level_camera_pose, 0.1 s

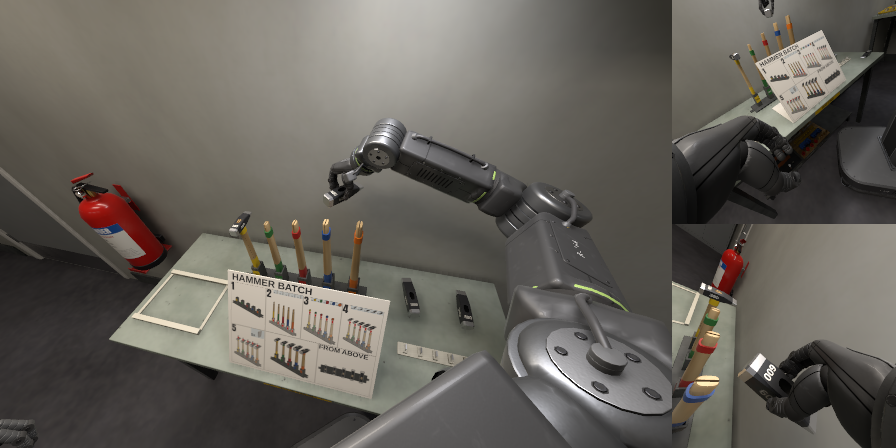R 13 353 483, -4 100 7, -64 -8 77, 24, tips 13 20 105, 20 56 106, 5 56 106, -8 35 48, -18 34 44. L -522 525 -11, 31 92 -23, -50 -5 -86, 23, tips 13 -21 105, 20 -58 105, 5 -57 105, -8 -34 55, -18 -33 49. Base. Head -25 44. Camera 761, 0 70 72, 100 0 0
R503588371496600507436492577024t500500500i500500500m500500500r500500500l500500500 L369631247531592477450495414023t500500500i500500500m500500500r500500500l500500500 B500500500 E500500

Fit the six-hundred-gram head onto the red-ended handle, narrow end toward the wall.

R487587367497600507418493557009t502523493i499488496m499488495r500500501 L369631247531592477450496414023m500501500
